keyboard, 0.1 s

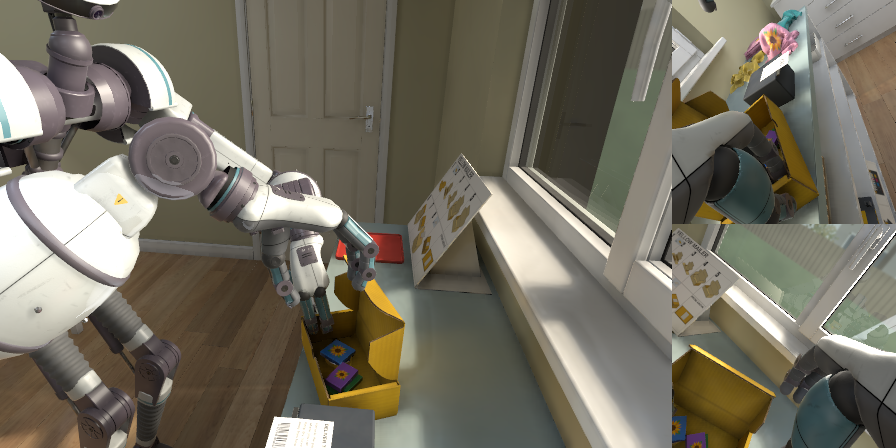R -14 286 474, 23 97 6, 94 -24 24, 71, tips 21 12 154, 30 104 155, 6 104 155. L -37 496 670, 15 99 4, -29 1 96, 4, tips 22 -48 152, 29 -72 154, 5 -73 154. Base. Camera 1346, 1 39 92, 100 -1 0

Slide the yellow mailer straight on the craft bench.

L> d7 w6 e1 x4
